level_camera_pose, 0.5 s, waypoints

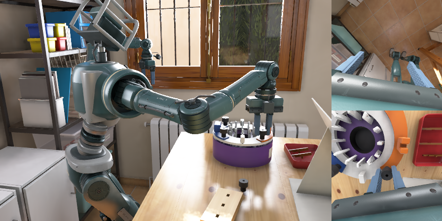R 321 343 924, -1 100 0, 100 1 3, 25. L -111 279 1650, 0 100 0, 48 0 -88, 110. Base. Camera 465, -1 27 96, 100 3 0
R580586481499600500600501503025 L472570663500600500548500412110 B500500500

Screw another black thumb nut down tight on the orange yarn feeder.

R580586480499600498549499413019 L472570662500600500548500412110
